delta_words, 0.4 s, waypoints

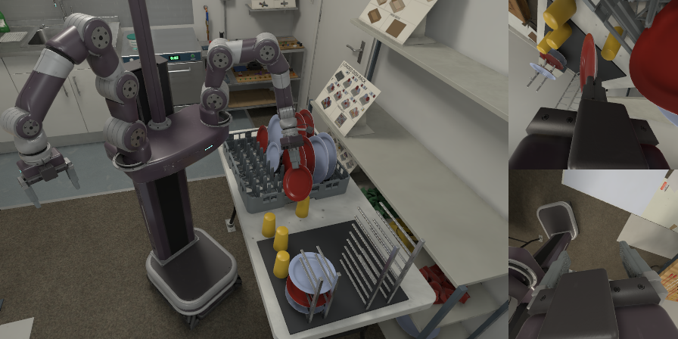R -530 644 644, -1 100 0, -70 -1 -72, 94. L 196 846 1030, 22 78 -59, 69 30 66, 3. Base. Camera 1083, 2 65 76, 100 -3 0

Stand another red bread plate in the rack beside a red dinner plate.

R right 0 L left 23 up 36 away 67 tipaway 21 cw 13 tipright 9 close 3 B500500500
